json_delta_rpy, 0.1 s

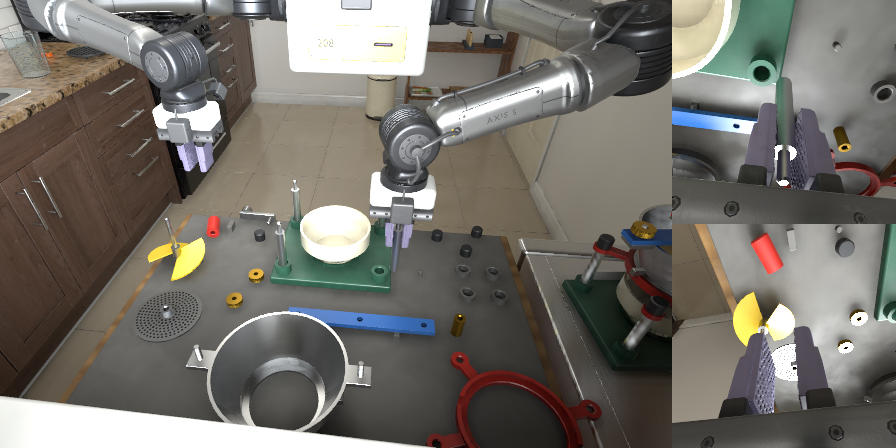R 390 -258 199, 0 0 -100, 0 100 0, 19. L 477 104 132, 0 0 -100, 0 100 0, 15. Base. Camera 1001 64 549, -79 -9 -61, -12 99 0

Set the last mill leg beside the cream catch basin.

{"left": {"position": {"x": -0.4, "y": -6.8, "z": -0.1}, "grip": 0.00}}
